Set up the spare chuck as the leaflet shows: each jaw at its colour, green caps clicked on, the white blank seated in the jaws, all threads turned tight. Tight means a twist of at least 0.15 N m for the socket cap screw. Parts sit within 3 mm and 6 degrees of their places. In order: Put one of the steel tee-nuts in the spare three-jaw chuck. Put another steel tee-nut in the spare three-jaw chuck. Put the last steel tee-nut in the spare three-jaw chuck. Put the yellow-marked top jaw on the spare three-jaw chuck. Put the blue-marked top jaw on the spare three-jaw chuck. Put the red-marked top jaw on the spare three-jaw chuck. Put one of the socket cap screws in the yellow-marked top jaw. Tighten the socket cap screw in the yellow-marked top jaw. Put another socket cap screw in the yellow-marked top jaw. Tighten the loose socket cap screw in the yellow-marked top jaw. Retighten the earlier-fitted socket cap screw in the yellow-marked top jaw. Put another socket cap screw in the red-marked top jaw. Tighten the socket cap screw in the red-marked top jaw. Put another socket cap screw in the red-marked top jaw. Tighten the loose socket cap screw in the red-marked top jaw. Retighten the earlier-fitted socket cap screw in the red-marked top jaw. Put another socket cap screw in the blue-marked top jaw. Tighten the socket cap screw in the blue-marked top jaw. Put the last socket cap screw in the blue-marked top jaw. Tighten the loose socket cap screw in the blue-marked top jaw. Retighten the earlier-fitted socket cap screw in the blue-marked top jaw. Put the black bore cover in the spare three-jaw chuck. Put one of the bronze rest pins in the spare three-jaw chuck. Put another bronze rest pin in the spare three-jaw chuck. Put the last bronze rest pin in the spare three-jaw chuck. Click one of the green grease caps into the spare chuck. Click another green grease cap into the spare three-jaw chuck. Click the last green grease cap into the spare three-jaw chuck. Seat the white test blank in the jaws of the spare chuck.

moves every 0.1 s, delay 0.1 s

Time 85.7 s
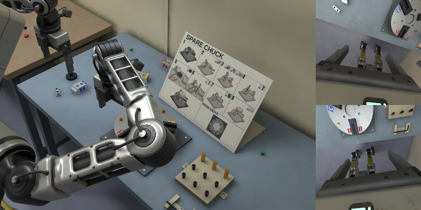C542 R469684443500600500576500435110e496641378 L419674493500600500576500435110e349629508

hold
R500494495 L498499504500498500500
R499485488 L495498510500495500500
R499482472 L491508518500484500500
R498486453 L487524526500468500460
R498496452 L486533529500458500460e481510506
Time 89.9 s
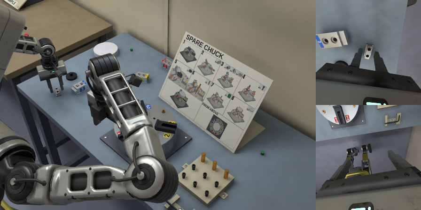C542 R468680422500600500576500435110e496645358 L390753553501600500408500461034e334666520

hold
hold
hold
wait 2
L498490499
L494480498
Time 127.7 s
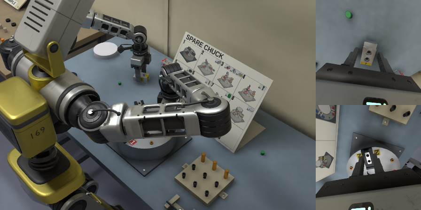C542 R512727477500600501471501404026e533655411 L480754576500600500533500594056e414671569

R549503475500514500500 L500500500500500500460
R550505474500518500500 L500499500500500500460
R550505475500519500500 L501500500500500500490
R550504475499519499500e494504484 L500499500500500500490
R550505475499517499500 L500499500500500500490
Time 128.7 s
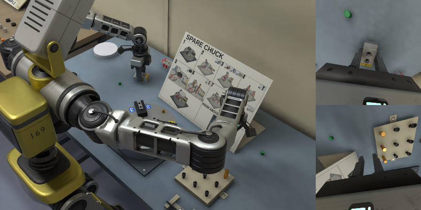C542 R558734455500600500429500430026e528663390 L480754576500600500533500594034e414672569

hold
hold
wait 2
L497489496
L492477491
L481470481
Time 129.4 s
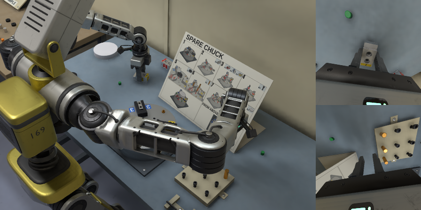C542 R558734455500600500429501430026e528663391 L480753575500600500533500594034e413671570

L470468471e470473509
L465468466e468472507
R500500500 L466470466e472477504
L472477472
L480484480
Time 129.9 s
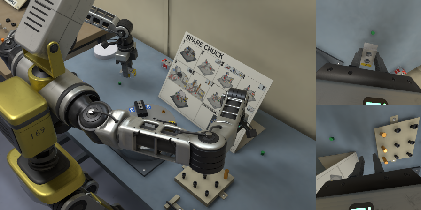C542 R558734455500600500429501430026e528664391 L465736560501600500533499594034e398658573

L490491489
hold
hold
hold
B500500498
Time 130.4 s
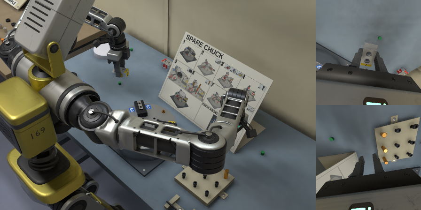C542 R558734455500600500429501430026e528664391 L460732555500600500533500594034e394655574

B497500488
B494500472
R500500498 B490500456
B489501450
B490501455
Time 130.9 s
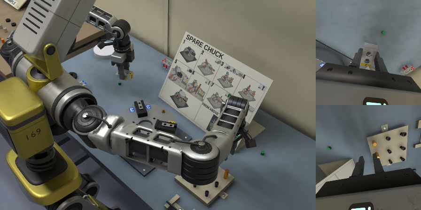C542 R556734442500600500424500435026e521664380 L466732549500600500540500592034e401655573

B494500469
hold
R500500502
R500500502
hold
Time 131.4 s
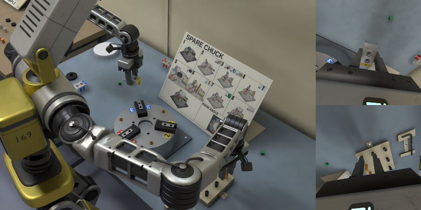C542 R552734426501600500418501443026e511664368 L473732542500600500549500587034e411655572

R500500499
hold
hold
L503492493
L508485484500499500500
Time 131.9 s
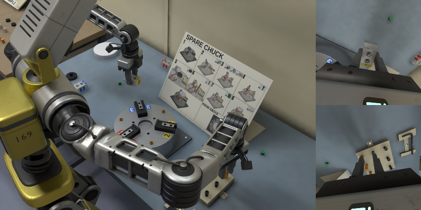C542 R552734427501600500418501443026e512664369 L473732542500600500549500587034e411655572

L517484469501498500500
L524488455501496499500
L528491449502495499500
L528492448502494499500e544490468
L528493447502493499500
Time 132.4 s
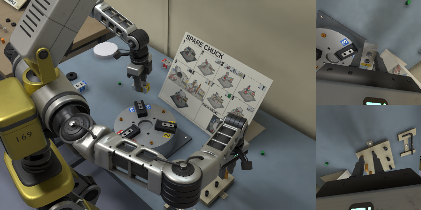C542 R552734427501600500418501443026e512664369 L484725521500600502543498590034e426651564

L528494448502493498500
L527497448502493498500
L527498448502493498500
L527499448502494499500
L526501451502496499500
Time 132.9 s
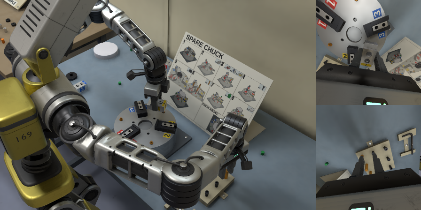C542 R552734427501600500418501443026e512664369 L499723492502600507530493595034e448649541

L519508464501497499500
L511513480
L505510493
hold
hold
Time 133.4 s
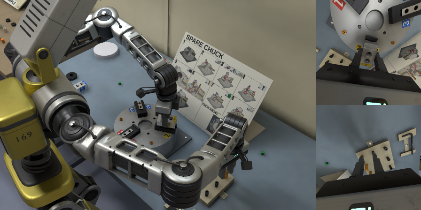C542 R552734427501600500418501443026e512664369 L507727479502600508527491596034e457654524

L500499500
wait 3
L500502500
L501504501500500501500
L501505501
L500504500
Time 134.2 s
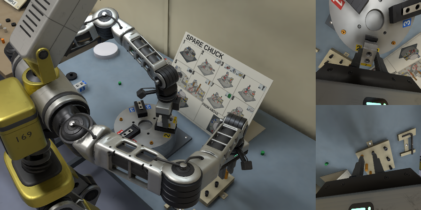C542 R552734427501600500418501443026e512664369 L507728479502600508527492596034e457655524

L500503501
hold
L501500503
L501501503498500501500
L501501502496500501500
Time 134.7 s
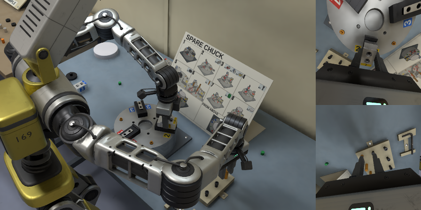C542 R552734427501600500418501443026e512664369 L507729479501600508527492596034e457656525

L500501502495500501500
L500501501496500501500
L500501500498500501500
hold
hold
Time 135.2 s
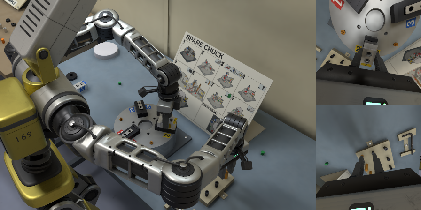C542 R552734427501600500418501443026e512664369 L507730479499600501527500596034e457658528

L500501500500500500514
hold
hold
hold
L500496500
L500485500
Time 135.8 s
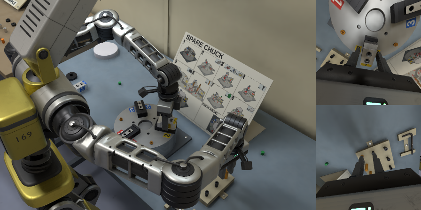C542 R552734427501600500418501443026e512664369 L507730479499600501527500596048e457658528

L498475501
L494475505500501500500
L486481513500504500500
L472490525499511500500
L460498534499517500508e473489544
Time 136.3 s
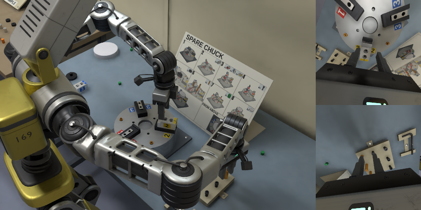C542 R552734427500600500418501443026e512664369 L503719483500600500532500595048e454652532

L455505538500522500500
L455509538500527501500
L455511538500531501500
L455511538500533501500
L455512538500535501500
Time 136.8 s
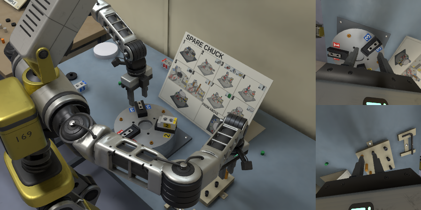C542 R552734427500600500418501443026e512664369 L478723504500600500572500569056e436650556

L455513538501537501500e452506532
L455513538501538501500
L455513537500539501500
L455514538500538501500
L456514538500537500500
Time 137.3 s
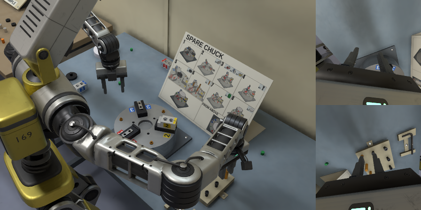C542 R552734427500600500418501443026e511664369 L452730526500600500600500499056e401657575

L456513537500536500500e431513507
L456513537500534501500
L456513538501532501500
L456513538501528501500
L457513537500524501500
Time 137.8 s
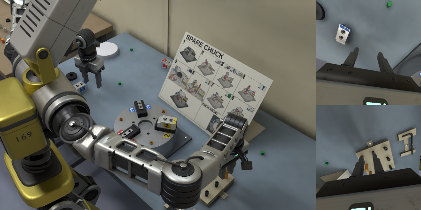C542 R552734427500600500418501443026e512664369 L430737544500600500584500445056e370664575

L460514534500519501500
L470515526501512501500
L482513517501506500500
L493507508501503500500
L498502503
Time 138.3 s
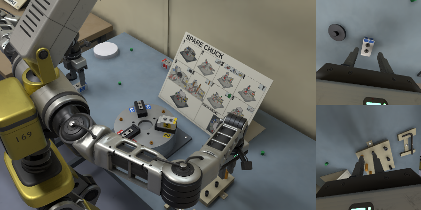C542 R552734427500600500418501443026e512664369 L414744558500600500567500426056e344674563

hold
hold
L499511500500499501500
L499522500
L499525500500499500500
L499521500
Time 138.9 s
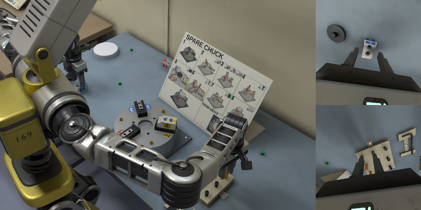C542 R552734427501600500418501443026e512664369 L413749558499600500567501426056e345673564

L500512500
L501504500
hold
hold
L500500500500500500460
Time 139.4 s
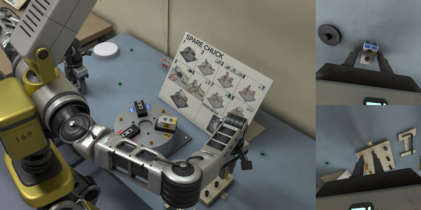C542 R552734427501600500418501443026e512664369 L413755558500600500568500426056e347673565

L500500500500500500460
L500500500500500500462
hold
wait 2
L506490495500499500500
L516480488500496500500
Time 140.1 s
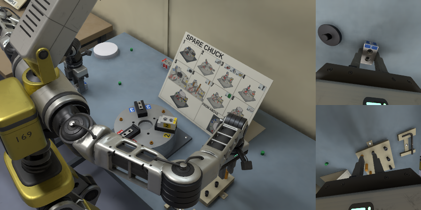C542 R552734427501600500418501443026e512664369 L413755558500600500568501426034e347673565

L530476478500491500500
L542476469500486501500
L548477465501482502500
L548478464501478501500
L547478463501474501500
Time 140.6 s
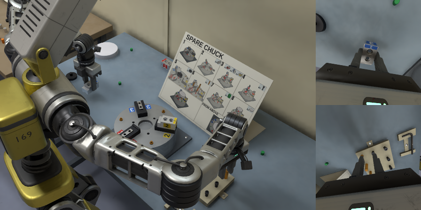C542 R552734427501600500418501443026e512664369 L431743545498600501581502441034e370668575

L548478463501473501500
L548478464500472502500
L548478464500472502500
L548477463500474501500
L548478463500476501500
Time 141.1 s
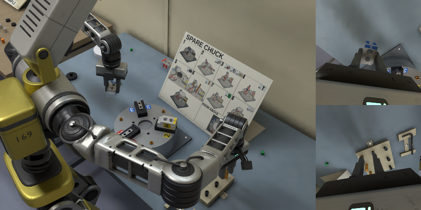C542 R552734427501600500418501443026e512664369 L457731526493600501599507488034e409661573

L549483463500479501500
L547490464500483501500e547494468
L534503473500489500500e534500474
L521512485500494499500e519506485
L509511495e508506494
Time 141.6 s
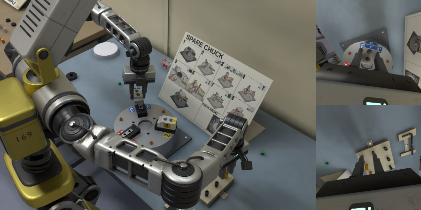C542 R552734426500600500418501443026e512664369 L481724507491600498597509523034e436657558

L503504499499499500500
hold
L500500501500500500500
hold
hold
L499500500
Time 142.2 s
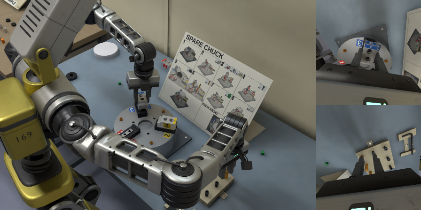C542 R552734427501600500418501443026e512664369 L484727505491600497596509525034e438659556

L498501499
L498503499501501499500
L498504499
L499504500
L499502500
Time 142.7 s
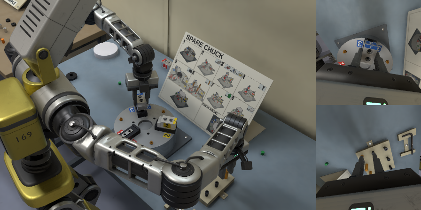C542 R552734427501600500418501443026e512664369 L483729505492600498597508524034e438660557

L499501500
L498500499500500499500
L497500499501500497500
L498500499501500496500
L498501499501500496500
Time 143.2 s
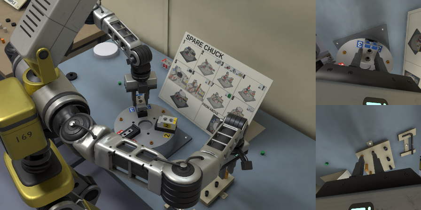C542 R552734427500600500418501443026e512664369 L482730505496600499597504525034e437660557

L499501500501500497500
L500501500501500498500
L500501500
hold
hold
L500501500500500500514
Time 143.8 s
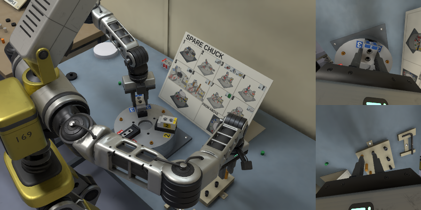C542 R552734427501600500418501443026e512664369 L482730505500600501597500525034e436659558

hold
hold
hold
L500494500
L500482500
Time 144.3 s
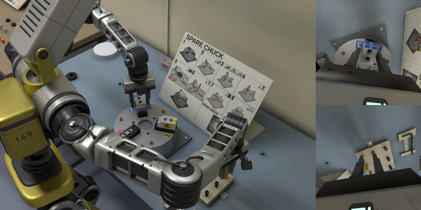C542 R552734427501600500418501443026e512664369 L482730505500600501597500525048e437659558

L501474504
L503476511499498500500
L508483523498492499500
L514490540497484499500
L517496552496477498536
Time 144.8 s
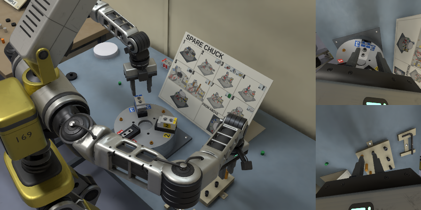C542 R552734427501600500418501443026e512664369 L485719512501600499594499533048e432655560

L518500556494470497500
L519502555494466496500e478505514
L519502552495465495500
L518502549496464494500
L517503547497464493500
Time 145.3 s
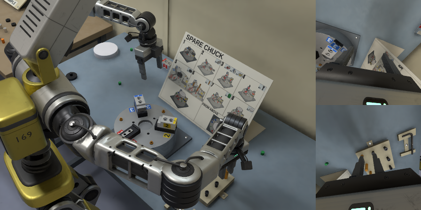C542 R552734427501600500418501443026e512664369 L495719541511599492559500580084e421658568

L517504547497464492500
L517505547498464492500
L516509547499464492500
L516515546501465492500
L515522547502465492500
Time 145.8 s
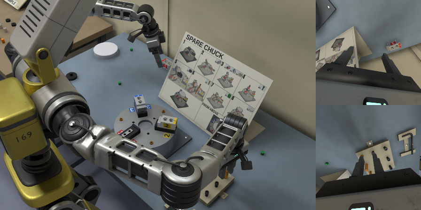C542 R552734427501600500418501443026e511664369 L503723567528596501495500600084e416662571

L516528548502465493500e512509495
L515533549503467493500e518515493
L515534548504471494500e522520490
L513533542503478496500
L509527529503486497500
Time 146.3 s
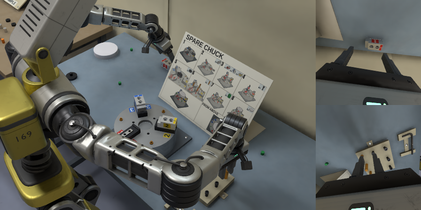C542 R552734427501600500418501443026e512663369 L511739594532592524439500579084e424669568

L505518515502493498500
L502509505
hold
L501500499
hold
